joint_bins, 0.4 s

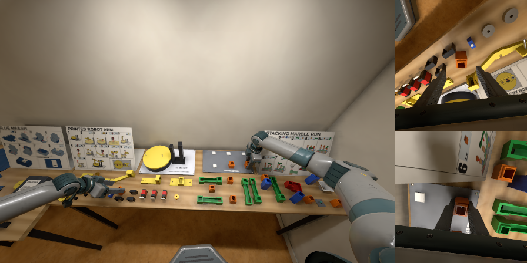R joints 48 46 -68 81 63 -76 -51, 605 -375 35, 0 0 -100, -100 10 0, 31. L joints 25 75 -61 111 57 -39 9, 486 426 81, 36 -23 -91, 54 84 0, 77. Torso joints 884. Base. Camera 138 -4 814, 72 -5 -69, -6 -100 0

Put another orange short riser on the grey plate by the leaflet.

128 127 128 127 128 129 128 0 128 128 128 128 128 128 128 154 128 128 128 128
